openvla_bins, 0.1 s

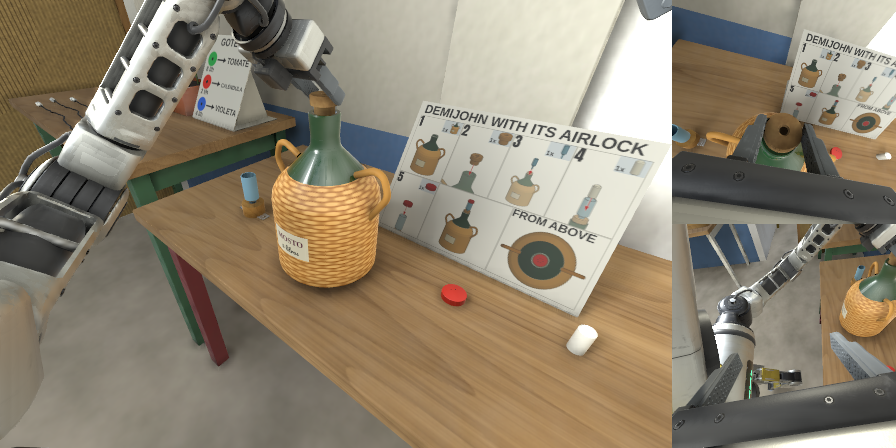R 83 -50 51, -72 32 62, 42 -51 75, 110. L -19 -201 475, 48 21 85, 77 36 -53, 44. Base. Camera 430, 0 -83 -56

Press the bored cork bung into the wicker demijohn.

128 128 128 128 128 128 255 128 128 128 128 127 129 78 128 128 128
